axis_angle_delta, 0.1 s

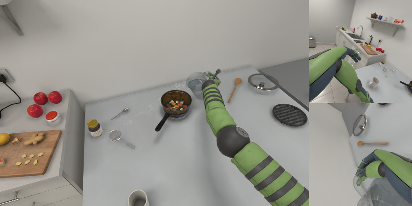R 465 -1081 958, 45 -88 -13, -74 -29 -61, 11, tips 8 29 146, 22 51 142, 8 59 145. L 484 -14 1168, 24 -75 -62, -97 -22 -12, 118, tips 15 27 141, 23 -110 144, 6 -110 144. Camera 483 -105 1636, 25 -68 -69, -96 -26 -9

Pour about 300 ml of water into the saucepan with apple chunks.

right position: 0.2 0.2 0.4; rotation: 0.24 0.97 0.00 0.8; gripper: 0.0; thumb: 0.7 0.0 0.1; index: 0.0 -0.4 0.1; middle: -0.2 -0.9 -0.1
left position: 0.0 0.0 0.0; rotation: -0.63 -0.75 -0.21 0.1
